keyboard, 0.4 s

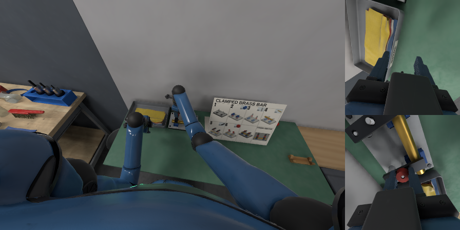R 36 689 501, 0 100 0, -43 0 -90, 28. L -155 648 370, 5 93 37, -6 37 -93, 58. Base. Head 9 54. Camera 1621, 0 81 58, 100 0 0

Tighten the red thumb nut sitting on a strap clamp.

R> e30 x28
